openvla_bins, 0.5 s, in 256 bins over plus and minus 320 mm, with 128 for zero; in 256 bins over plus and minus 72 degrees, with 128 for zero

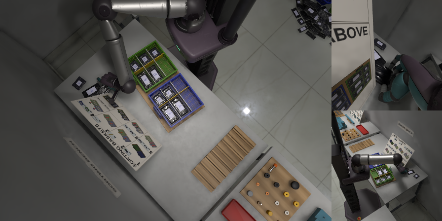R -331 -138 1244, -23 15 96, -83 -55 -11, 30, tips 16 16 108, 16 78 108, 6 44 65, -10 41 58, -21 40 52. Base. Camera 1972, 0 -16 -99

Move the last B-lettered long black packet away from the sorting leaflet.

132 114 130 128 139 122 40 128 128 128 128 128 128 128 128 127 128 128 128 128 128 128 128 128 128
